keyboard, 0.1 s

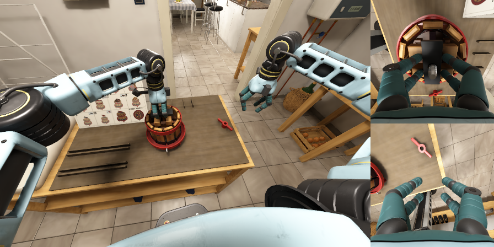R 273 360 377, 0 100 -1, 99 0 -17, 36, tips 19 -26 131, 19 26 131, -19 26 131, -19 -26 131. L -109 409 390, 0 100 0, -12 0 99, 36, tips 19 26 130, 19 -26 131, -19 -26 131, -19 26 131. Base. Camera 1462, 0 79 62, 100 0 0

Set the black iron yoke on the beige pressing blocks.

R> a4 f24 w11 q6 L> a7 r12 s5 q1 z16
